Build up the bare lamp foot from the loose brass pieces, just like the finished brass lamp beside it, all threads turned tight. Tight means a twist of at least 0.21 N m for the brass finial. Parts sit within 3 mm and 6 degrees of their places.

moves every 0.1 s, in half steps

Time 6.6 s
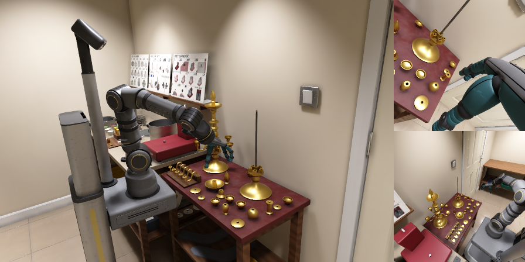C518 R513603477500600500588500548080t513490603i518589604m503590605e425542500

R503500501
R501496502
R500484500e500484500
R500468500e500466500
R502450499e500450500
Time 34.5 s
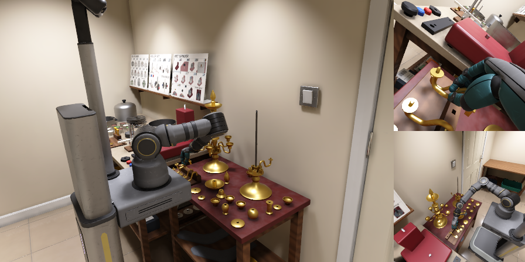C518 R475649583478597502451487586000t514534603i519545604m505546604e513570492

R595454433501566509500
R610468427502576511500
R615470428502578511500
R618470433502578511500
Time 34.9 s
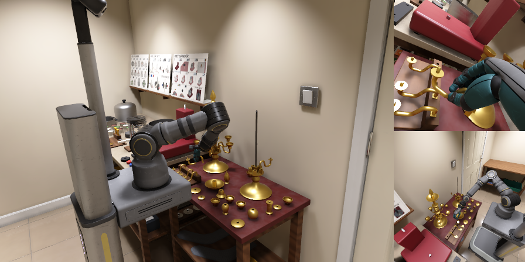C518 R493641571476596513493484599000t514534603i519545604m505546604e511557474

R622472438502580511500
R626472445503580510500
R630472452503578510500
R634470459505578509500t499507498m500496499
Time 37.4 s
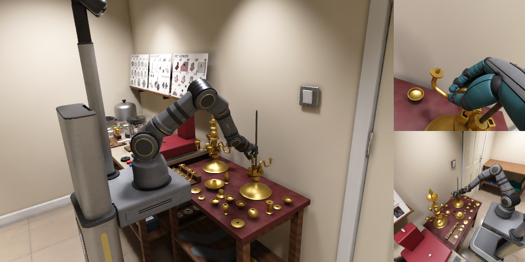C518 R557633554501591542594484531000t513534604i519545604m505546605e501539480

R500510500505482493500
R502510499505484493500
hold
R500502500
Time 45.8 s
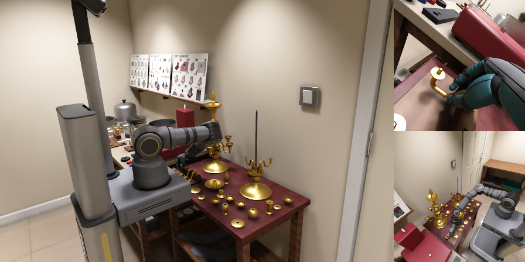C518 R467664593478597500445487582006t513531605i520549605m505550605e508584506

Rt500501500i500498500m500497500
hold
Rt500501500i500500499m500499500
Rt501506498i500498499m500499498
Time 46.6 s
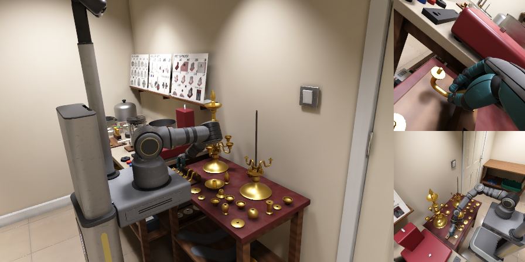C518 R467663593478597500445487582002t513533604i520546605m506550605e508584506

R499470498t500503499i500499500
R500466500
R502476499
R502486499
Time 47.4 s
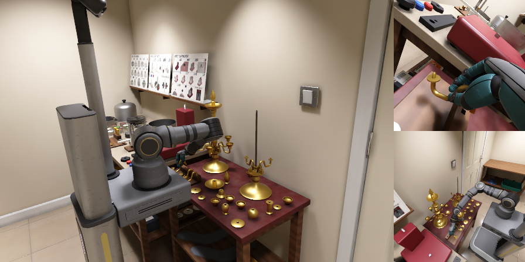C518 R467658593478597500445487582000t513534604i519545604m505549605e509580505

R502480499t500508497
R505460497m500495497
R521438485501504502500m499494497
R545430469500510504500
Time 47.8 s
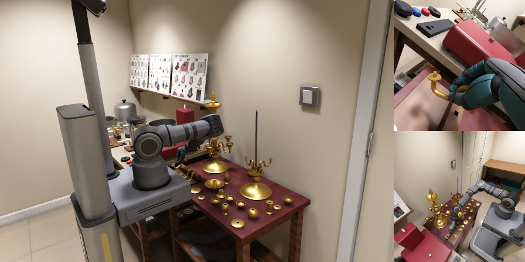C518 R469651592477597501446487583000t513535603i519545604m505549605e509576503

R579438449498516508500
R602456433497520511500
R620470423496522514500
R622474420497522515500
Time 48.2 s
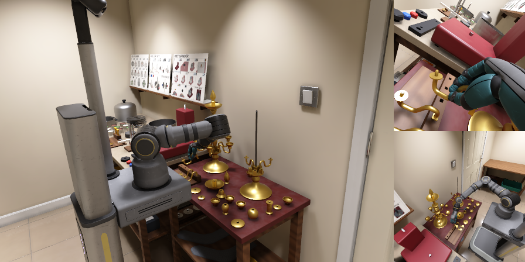C518 R486643580471596503458485589000t513535603i519544604m505549605e514572487

R624474419497522515500
R622474420496522514500
R623474421496524514500e497512419
R621474422496524514500
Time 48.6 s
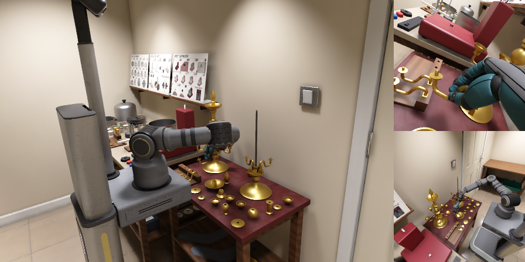C518 R508638565464593506473483595000t514535603i519544604m505549605e515573470

R623474421496524514500
R623474421498524513500
R623474421498524513500
R620476421498522513500
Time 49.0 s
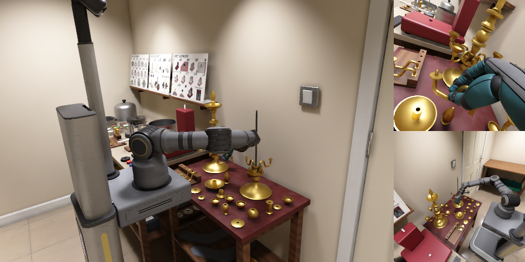C518 R530633551457590511489482598000t514535603i519544604m505549605e513575460

R613480425496522514500t498507498
R602488433497520511500
R572508453498514508500
R540526474
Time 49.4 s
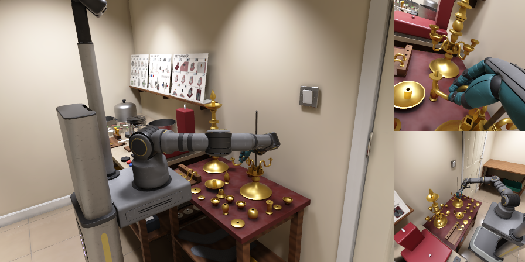C518 R546632540453587515501483599000t513535604i519544604m505549605e513577459

R516528491498502501500
hold
hold
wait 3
R498498501
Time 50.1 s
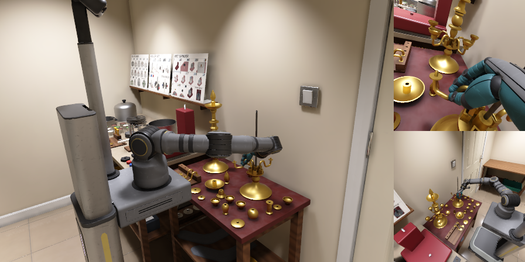C518 R547635539453587515501484599000t513535604i519544604m505549605e513579460

hold
hold
R500500500
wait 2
R498500501504492500500
R497500499509484499500t498508497
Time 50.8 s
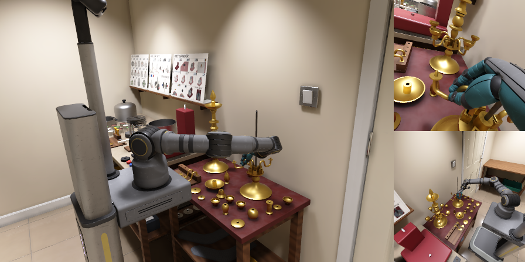C518 R547635539453587515499482598000t513535604i519544604m505549605e513579460

R496500500512480500500
R495500499511480498500
R497500499508486498500
hold
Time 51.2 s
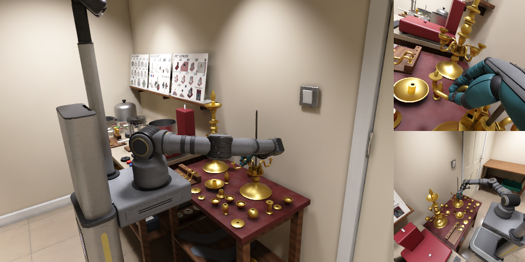C518 R546636539452586515488476596000t513535604i519544604m505549605e514582463

hold
hold
R499502498498502501500
R499504498498504501500
R499506498
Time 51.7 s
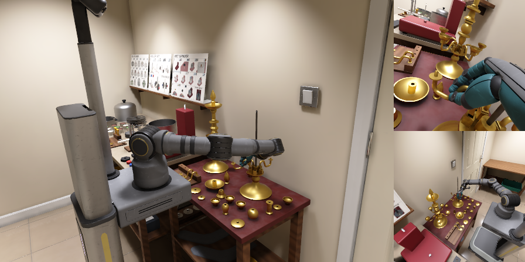C518 R546636539452586515489477597000t513535604i519544604m505549605e514582463

R500506500
R500508500
R500510500
hold
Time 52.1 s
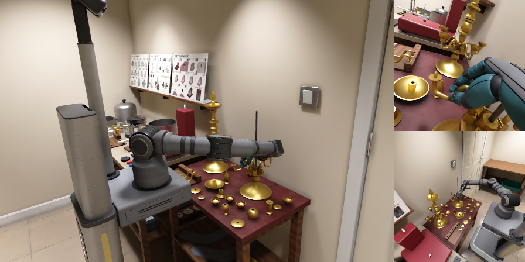C518 R546638539452586515489477597000t512535604i519544604m504549605e514583463

R500504500
Re499510498
hold
hold
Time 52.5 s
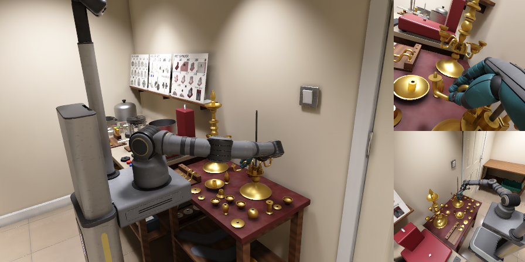C518 R546638539452586515489477597000t512535604i519544604m504549605e514584463

hold
R503500501
R506502499
R504508500
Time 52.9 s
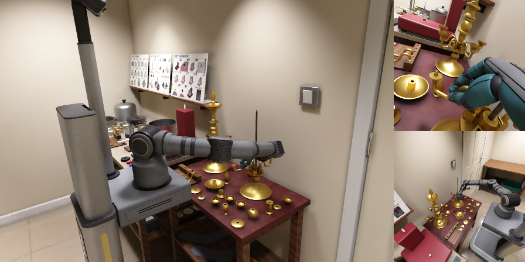C518 R547639539452586515489477597000t512535604i519544604m504549605e514585464

R503512501
R502510499
R502506499
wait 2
Rt498503499i500499500m500496499
Rt500499500i500499500m500499500
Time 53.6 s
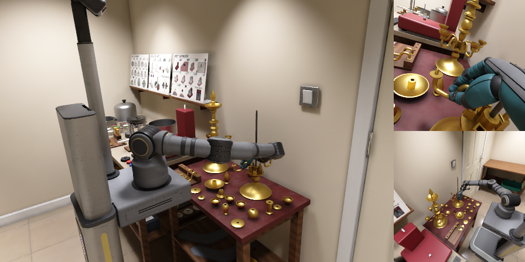C518 R547640539452586516489477597000t513536604i520545605m504549605e514585464

Ri500501500m500501500
Rt500498500i500502500m500502500
Rt500498500i500503500m500503500
Rt500497500i500503500m500503500
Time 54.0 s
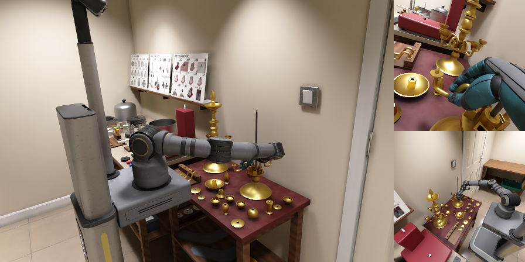C518 R547640539452586515489477597004t513533604i520547605m504552605e514586464

Rt500493500i500506500m500505500
Ri500507500m501503500
Rt500495500i500507500m501500500
R500500500t500497501i500503501
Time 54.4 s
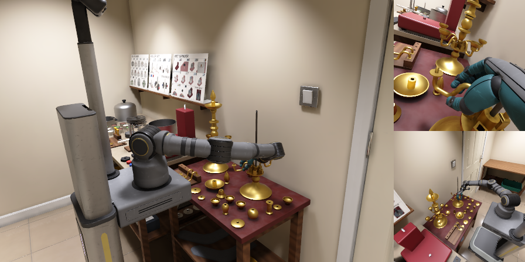C518 R547640539452586515489477597015t513527604i520555605m505554605e514586464

Ri500500501m500499500
hold
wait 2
R498496501499506494500
R497494502495512487500
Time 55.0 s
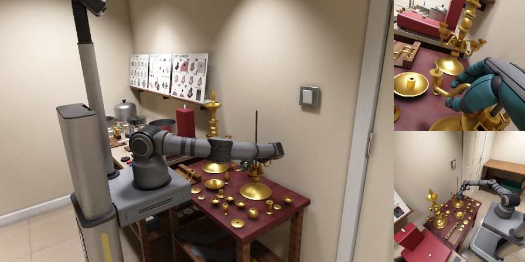C518 R547640539454587516491478597016t513525605i520554606m505554605e514585464

R495492503493516483500
R495494503493516483500
R497496502496512489500
hold
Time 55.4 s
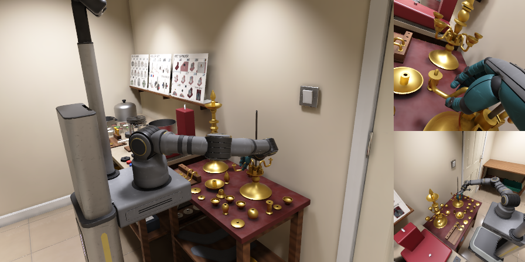C518 R547639540463592516498482598016t513525605i520554606m505554605e512580457

hold
hold
Rt500504500i500496500m500497500
Rt500506500i500494500m500495500
Ri500494500m500495500
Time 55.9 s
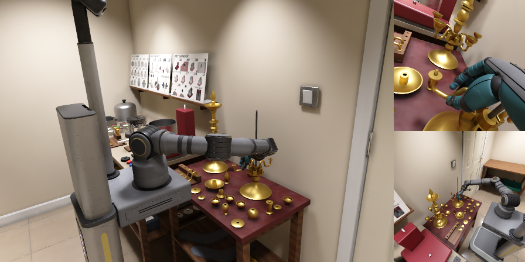C518 R547639540463592516498482598008t513529605i520550606m505550605e512579456

Rt500503499i500498499m500499499
Rt501507498i500496499m500497499
Rt500501500i500499500m500498500
Rt500502500i500499500m500499500
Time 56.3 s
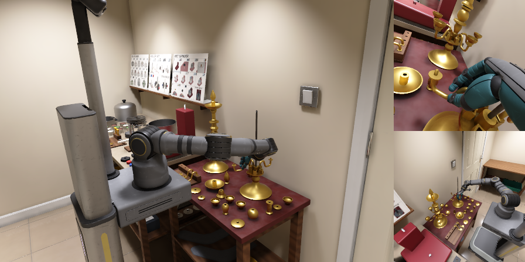C518 R547639540463592516498482598003t513532604i520547605m505549605e512579456

Rt500505498i499498499m500497499
Rt501509497i499497499m500496498
Rt500506497m500497498
Rt500508497i500497499m500495498
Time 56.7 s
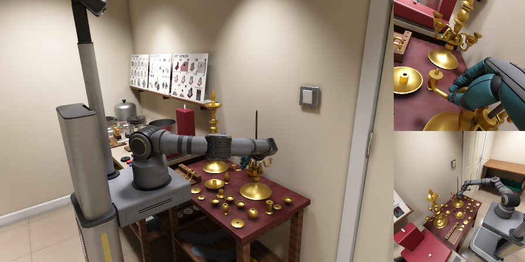C518 R547639540463592516498482598001t513534604i519545605m505549605e512579456

R503498501499500503500t500508497
R504496500500500507500m499494498
R504500500501500509500
R504504500
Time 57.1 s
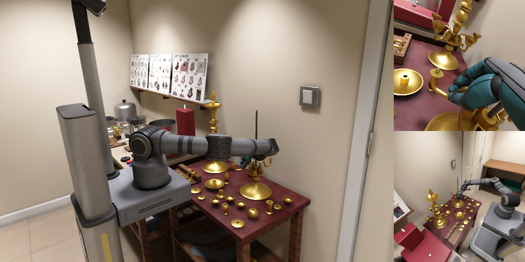C518 R547639540460590516498482598000t513534603i520544604m505548605e512580458

R503508501
R503510501
hold
R502506499498500501500
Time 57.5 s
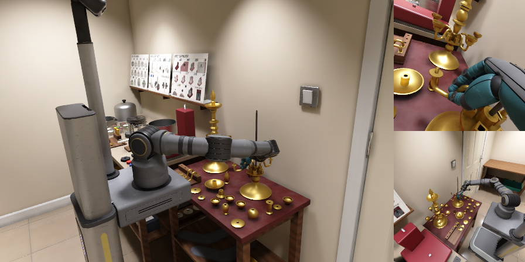C518 R547640540459590516498482598000t514535603i520544604m505547605e513581458

R503504501
hold
R501502502500500500500
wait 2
R503500501
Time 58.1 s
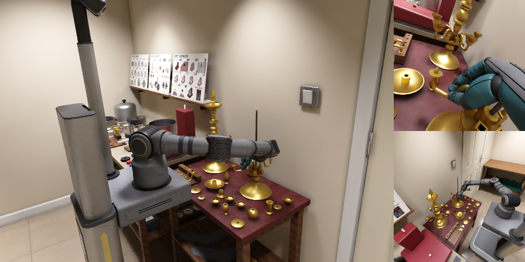C518 R547640539459590516498482598000t514535603i520544604m505546604e513581459

R503498501
R503496501
R502496499
R502496499
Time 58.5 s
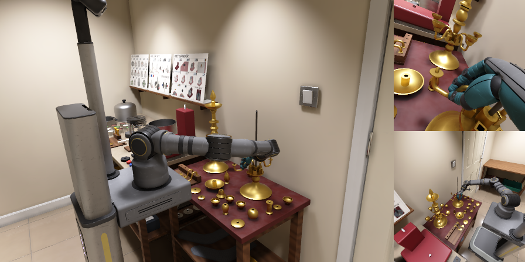C518 R547640539459590516498482598000t514535603i520545604m504547605e513581459

hold
Rm501498498
Rt499504499i499499500m501499499
hold
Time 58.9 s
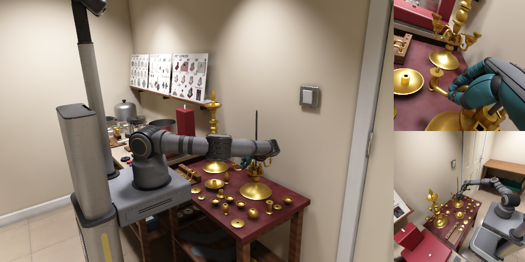C518 R547640539459590516498482598000t514535603i520545605m505548605e513581458

hold
R500500500m500497499
R502502499
hold
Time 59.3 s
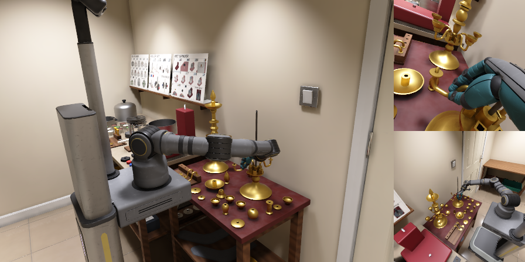C518 R547640539459590516498482598000t514535603i520546605m505548605e513581458

R502504499
R502506499t499505498i499497499m500496498
Rt500507498i499496499
Rt500508497i499496498m500495497
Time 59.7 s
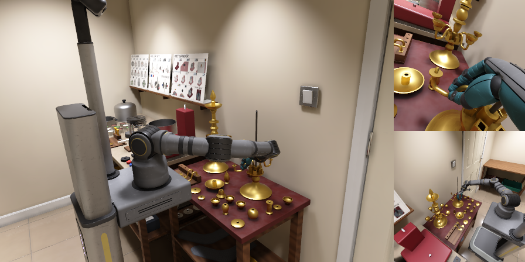C518 R547641539459590516498482598000t514536603i520545605m505548605e513581459

hold
Ri499496498
Ri499496499
hold
R500500500t499505498i499497499m500496498
Rt500502499i500499499m500499499
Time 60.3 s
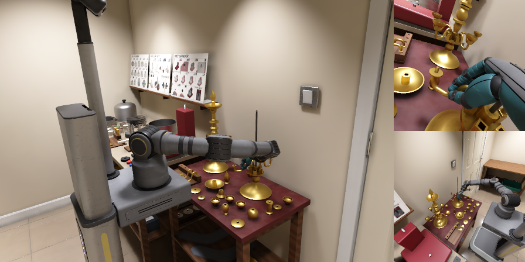C518 R547641539459590516498482598000t514536603i520545605m505548605e513581459

Rt500499500i500501500m500501500
Rt500499500i500502500m500502500
Rt500498500i500502500m500502500
Rt500497500i500503500m500502500
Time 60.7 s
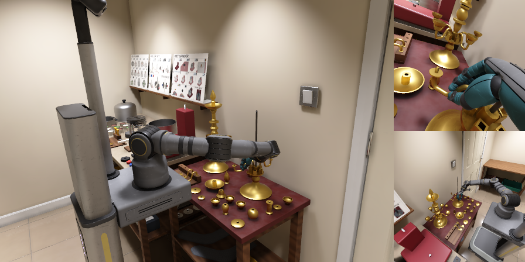C518 R547641539459590516498482598001t515535603i521547605m505550605e513581458

Rt500494500i500505500m500505500
Rt499493501i500506500m500505500
Rt499494501i499506500m500502500
Ri499503500
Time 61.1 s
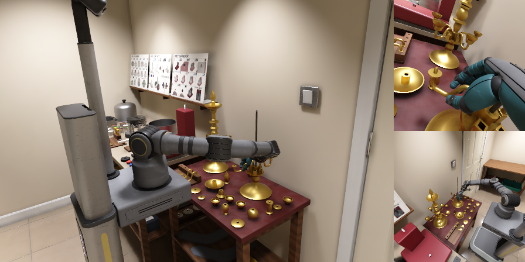C518 R547641539459590516498482598012t514529604i521552605m505555605e513581459

Rt499497500i499500500
Rt499498500m500499500
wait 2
R495482503
R488464507
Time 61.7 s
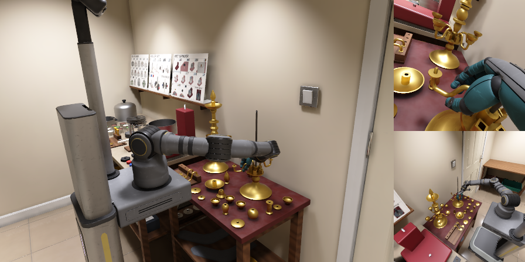C518 R547641539459590516498482598016t513525604i520553605m505554605e513581458

R472438512499506498500
R457430514495516499500
R435452524487538498500
R421488535482560497500
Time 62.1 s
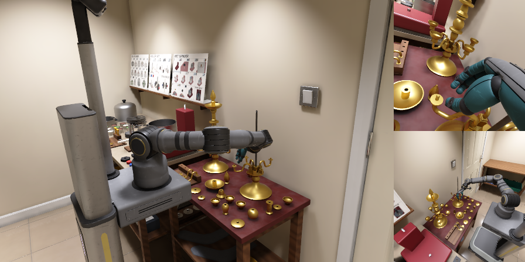C518 R541630542462591516508486599016t513525604i520553605m505554605e510570452

R414514543477574497500
R418522541476578495500
R424520537476574495500
R433518532479570496500
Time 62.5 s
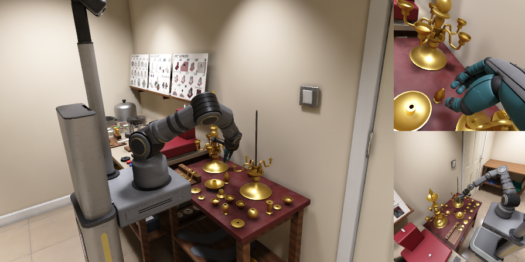C518 R526634550472594517551499586016t513525604i520553605m505554605e502543461

R449512527483562494500
R462506522485554495500
R470502520487546494500
R470504520486542496500
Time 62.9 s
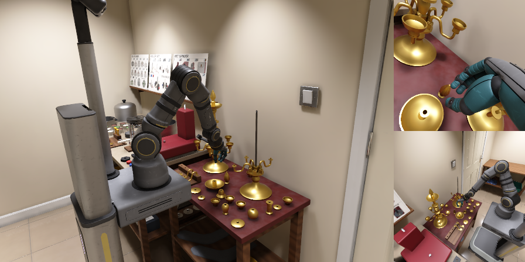C518 R518636554480597517578505563016t513525604i520553605m505554605e486526489

R472504519486538496500
R475504517488534495500
R476506514489530497500
R477510511489530497500
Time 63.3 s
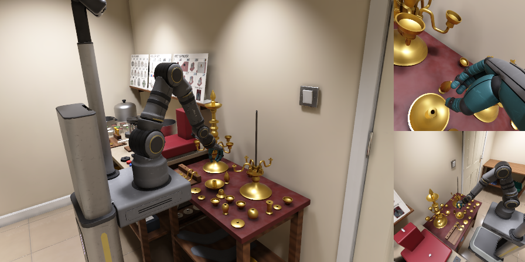C518 R513636557486598514590507543016t513525604i520553605m505554605e470523505

R476512510487530498500
R476514510487530498500
R476510514489528497500
R477504520491528496500
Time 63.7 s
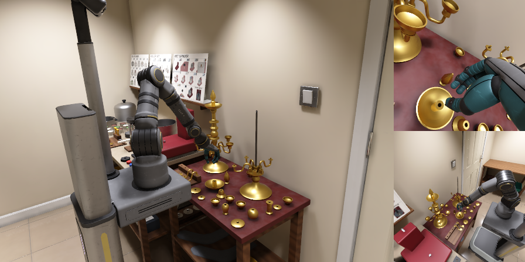C518 R509639558488599510596509524016t513525604i520553605m505554605e449529519

R476498523491528496500
R477498520491530496500
R473504521488536495500e389612523
R461512525484552496500e403630517
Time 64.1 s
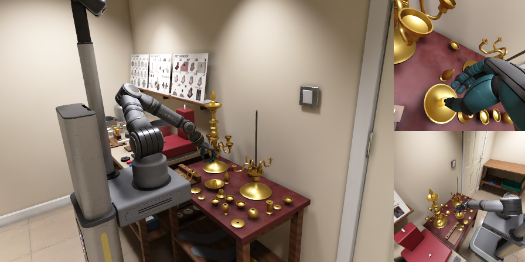C518 R504639562491599506599508505016t513525604i520553605m505554605e423547527

R447516533478568494500
R438518536475578494500
R433520537474580495500
R432522538475582496500
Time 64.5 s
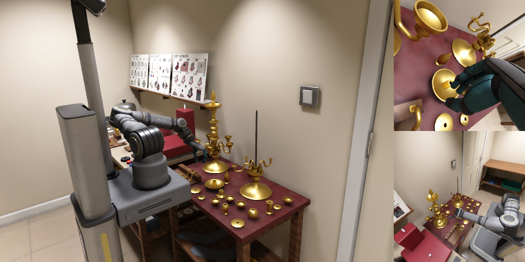C518 R494642568495600495592502462016t513525604i520553605m505554605e413570530

R429524541475582496500
R424530544475580496500
R431536540477568497500
R452542525486546499500
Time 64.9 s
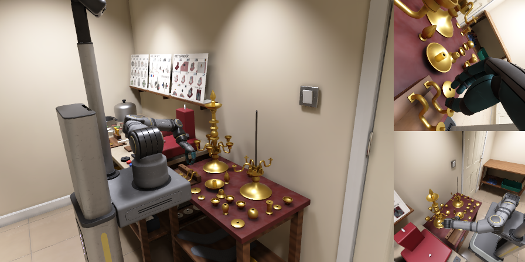C518 R480647576494598482564490424016t513525604i520553605m505554605e426581538

R475540512494526501500
R491526505
hold
R503502501
